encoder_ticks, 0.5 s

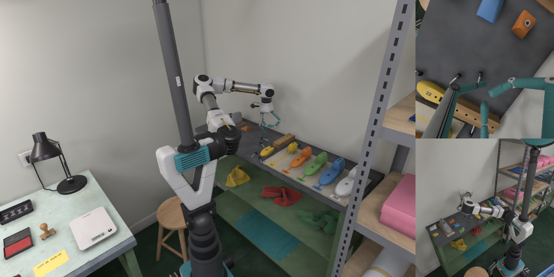R joints 120 7 90 117 72 78 139, 320 -635 33, 0 0 -100, 17 -99 0, 9, tips 0 0 200, 14 8 146, -14 8 146. Torso joints 236. Base. Camera -764 304 813, 78 -39 -49, -49 -87 -9
3415,2127,3074,3375,2872,2935,3625,9,0,0,200,14,8,146,-14,8,146,236,0,0,2048

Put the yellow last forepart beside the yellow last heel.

3483,2092,3060,3470,2818,2888,3245,9,0,0,200,14,8,146,-14,8,146,238,0,0,2048
